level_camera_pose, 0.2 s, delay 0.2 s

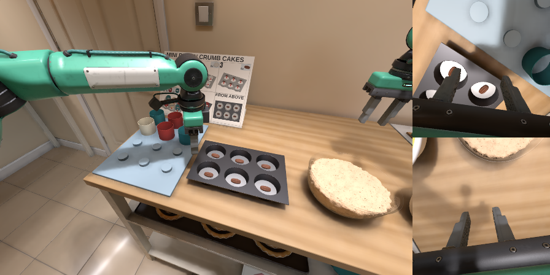R 471 242 390, 0 100 0, -95 0 30, 36. L -39 319 383, -1 100 0, -13 0 99, 64. Base. Head -1 38. Camera 1255, 0 62 79, 100 0 0
R618560347500600500405500530036 L490580346499600500487500599064 B500500500 E500500

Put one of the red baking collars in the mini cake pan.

R618560348 L474580365500600500433500574074
